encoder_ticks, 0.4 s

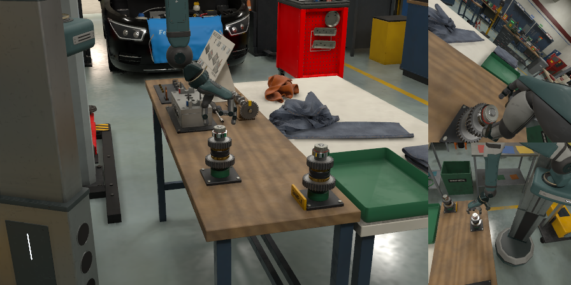R joints 69 59 120 -36 4, 245 -431 189, 4 1 -100, 31 -95 0, 45, tips 15 6 124, 15 88 126, 6 43 74. Torso joints 974. Base. Camera -1202 -833 698, 90 26 -36, 27 -96 -2
2832,2720,3412,1638,2093,45,15,6,124,15,88,126,6,43,74,974,0,0,2048

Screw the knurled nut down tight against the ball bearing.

2844,2664,3463,1626,2265,47,15,4,124,15,89,126,6,43,74,974,0,0,2048
